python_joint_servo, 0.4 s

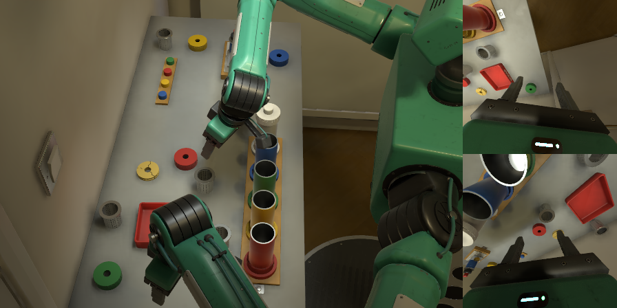R joints 103 13 -94 112 -96 94 -60, 493 25 161, 31 -13 -94, 37 93 0, 71. L joints 121 79 -105 121 98 -91 28, 475 399 210, 17 -4 -99, 25 97 0, 71. Torso joints 543. Camera 267 815 1085, 15 -63 -76, -97 -24 1
right.servo_j([1.799, 0.222, -1.639, 1.947, -1.673, 1.648, -1.053])
right.gripper.move(0.071)
left.servo_j([2.106, 1.374, -1.827, 2.113, 1.714, -1.595, 0.483])
left.gripper.move(0.071)
torso.move(0.543)

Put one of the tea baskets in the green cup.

right.servo_j([1.714, 0.182, -1.720, 1.859, -1.789, 1.567, -1.107])
left.servo_j([2.106, 1.376, -1.828, 2.116, 1.713, -1.593, 0.484])
torso.move(0.544)
